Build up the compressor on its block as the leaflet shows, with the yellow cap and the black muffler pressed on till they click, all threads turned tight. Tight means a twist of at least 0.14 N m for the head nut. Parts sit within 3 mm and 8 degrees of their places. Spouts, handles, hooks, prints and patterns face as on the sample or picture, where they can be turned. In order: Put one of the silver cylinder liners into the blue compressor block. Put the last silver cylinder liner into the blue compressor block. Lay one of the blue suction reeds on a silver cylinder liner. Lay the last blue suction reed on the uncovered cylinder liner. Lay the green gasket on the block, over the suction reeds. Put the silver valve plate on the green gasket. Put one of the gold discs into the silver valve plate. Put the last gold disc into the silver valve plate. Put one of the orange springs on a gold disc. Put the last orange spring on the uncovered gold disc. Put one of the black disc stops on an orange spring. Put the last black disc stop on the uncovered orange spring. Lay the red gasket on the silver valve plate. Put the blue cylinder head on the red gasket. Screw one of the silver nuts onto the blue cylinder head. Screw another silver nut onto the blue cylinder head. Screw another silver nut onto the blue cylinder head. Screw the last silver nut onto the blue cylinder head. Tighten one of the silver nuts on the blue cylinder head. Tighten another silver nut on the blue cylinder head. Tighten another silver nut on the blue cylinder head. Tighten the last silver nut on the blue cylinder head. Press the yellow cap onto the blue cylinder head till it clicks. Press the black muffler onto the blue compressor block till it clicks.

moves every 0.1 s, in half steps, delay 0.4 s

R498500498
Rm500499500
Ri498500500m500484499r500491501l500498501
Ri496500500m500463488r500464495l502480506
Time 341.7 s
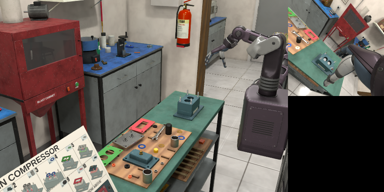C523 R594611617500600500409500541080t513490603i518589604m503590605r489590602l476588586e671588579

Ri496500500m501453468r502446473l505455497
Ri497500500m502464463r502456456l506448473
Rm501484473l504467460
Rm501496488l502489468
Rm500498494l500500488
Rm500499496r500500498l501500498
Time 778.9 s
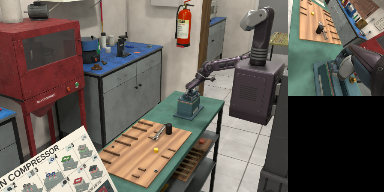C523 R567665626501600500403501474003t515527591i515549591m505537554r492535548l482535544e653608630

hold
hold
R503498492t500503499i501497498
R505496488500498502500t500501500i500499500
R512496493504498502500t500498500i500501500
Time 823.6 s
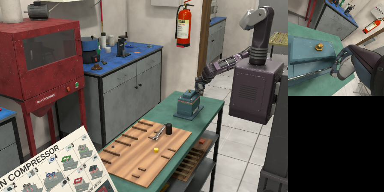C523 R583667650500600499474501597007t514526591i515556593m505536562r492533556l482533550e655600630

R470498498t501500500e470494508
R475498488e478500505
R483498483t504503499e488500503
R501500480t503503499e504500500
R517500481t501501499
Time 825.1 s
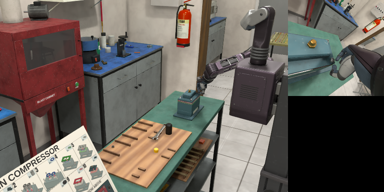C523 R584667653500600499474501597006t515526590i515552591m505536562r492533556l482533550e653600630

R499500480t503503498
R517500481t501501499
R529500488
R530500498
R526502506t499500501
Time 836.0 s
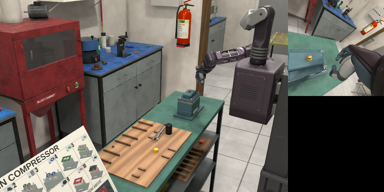C523 R582649651500600499474501597008t515524591i515554591m505536562r492533556l482533550e656596629

hold
B500503505
B499513519
B499525537
B498534551
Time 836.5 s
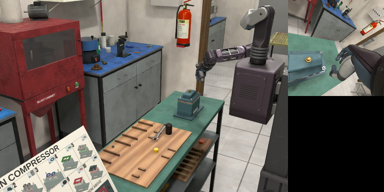C523 R582648651500600499474501597008t515524591i515554591m505536562r492533556l482533550e656596629

B497537555
B497534550
B499524535
B500510516
hold
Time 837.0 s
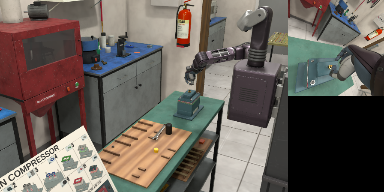C523 R556648633501600499461501592008t515524591i515554591m505536562r492533556l482533550e633595622

hold
hold
hold
hold
hold
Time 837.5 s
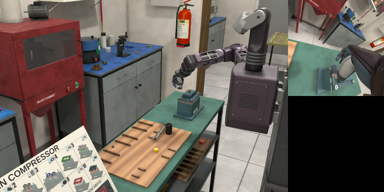C523 R546648625500600499456501590008t515524591i515554591m505536562r492533556l482533550e623596617

hold
hold
hold
hold
R491482491500498500500t499497500i499503500
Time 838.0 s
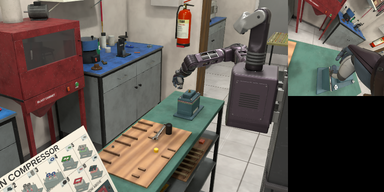C523 R546648624500600499456501590008t515524591i515554591m505536562r492533556l482533550e623596618

R483472481500494500500e488486501
R459488459500488500500e458478503
R438516438500482500500e430478503
R423534425500478500500e410486500
R419536421500478500500
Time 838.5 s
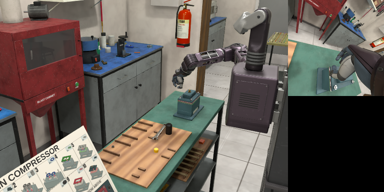C523 R545645623500600499454501589011t514522591i514557591m505536562r492533556l482533550e622594618

R419536421500478500500
R419538421500476500500
R421538421500476500500
R421538421500476502500
R421536421500478502500e412512468
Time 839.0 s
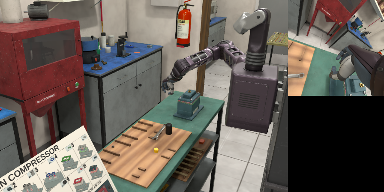C523 R526652606501600499439501580012t514522591i514557591m505536562r492533556l482533550e600591617

R421536421500476502500e409514458
R421536421500476500500e417518456
R421538421500476500500e418526449
R423536421500478500500e422526445
R421536421500476502500
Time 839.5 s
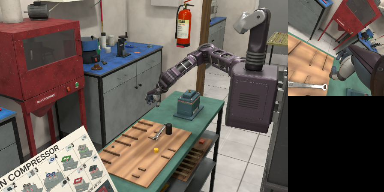C523 R506662587501600500425501566012t514522591i514557591m505536562r492533556l482533550e576594609

R421538421500476502500
R421536421500476502500
R423536423500478502500e441530424
R423536423500478502500
R423534425500478502500
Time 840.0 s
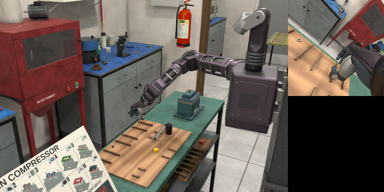C523 R486672567502600500413502549012t514522591i514557591m505536562r492533556l482533550e556602595

R429532431500480502500
R446524447500484502500
R464516464500488502500
R483508483
hold
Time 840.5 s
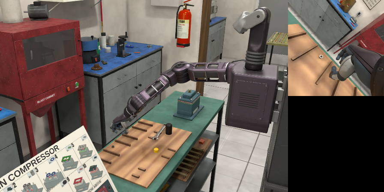C523 R466681549502600500405502531012t514522591i514557591m505536562r492533556l482533550e543611574

hold
hold
R500498500
hold
hold
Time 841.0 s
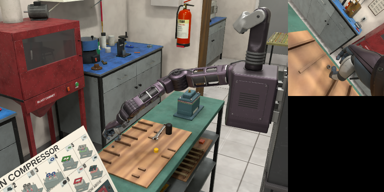C523 R461683544501600500403501526012t514522591i514557591m505536562r492533556l482533550e540614567

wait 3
R502508500502494500500
R504518500502488500500
R504528500500484498500
R504532500500484498500
R502530500500488500500
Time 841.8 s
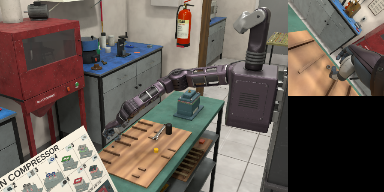C523 R461683544501600500403501525012t514522591i514557591m505536562r492533556l482533550e540614567

R502530500
R502524498
R502520498
R502512498
hold
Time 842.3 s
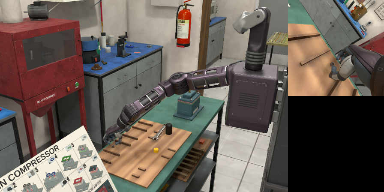C523 R462691545502600500401501514012t514522591i514557591m505536562r492533556l482533550e541620566

hold
Rt500505500i500496501
hold
Ri500496501
Ri500496501
Ri500495501
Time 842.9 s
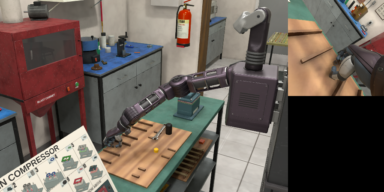C523 R462694545501600500401501514012t514522591i514557591m505536562r492533556l482533550e542621565

Rt500501500
Rt500497500i500495500
Rt500499499i500499499
Rt501503498i501497498m500500498r500500498l501500499
Rt501505498m500500497l501500498
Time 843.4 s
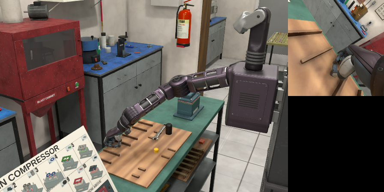C523 R462694545501600500401501514004t514527591i515551592m505536562r492533556l482533550e542621565

Rr500500497
Rm500500497l501500498
Ri500497500m500500497r500500498l500500498
Rr500500498l500500498
Rt500503499m500500497r500500498l500500498
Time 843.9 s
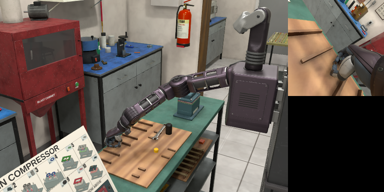C523 R462694545501600500401501514003t515527590i516549590m505536560r492533554l482533549e542622565

hold
R502490500t500504499i500496499r500501498l500501498e496484506
R506468502500502500500
R519452519500508500500i501496498m500501499
R545454541500516500500
